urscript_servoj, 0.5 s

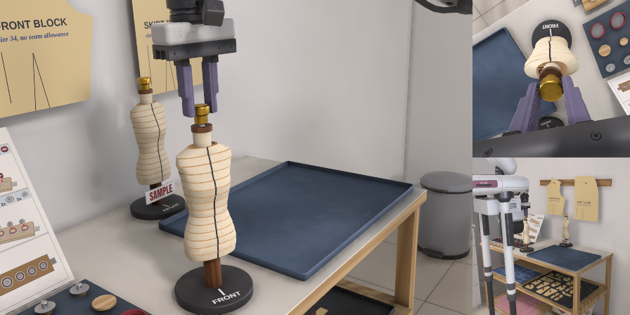R joints -94 113 86 83 67 96 -166, 597 421 1074, 1 -1 -100, 8 100 -1, 27. Torso joints 623. Base. Camera 25 830 1213, 74 -61 -30, -65 -76 -5
servoj([-1.6484, 1.9722, 1.5071, 1.4504, 1.1690, 1.6706, -2.9009])
rq_move(192)
set_torso([0.623])
set_base([0.000, 0.000, 0.0000])

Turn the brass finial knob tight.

servoj([-1.6442, 1.9318, 1.4625, 1.4504, 1.2138, 1.7098, -2.4096])
rq_move(204)
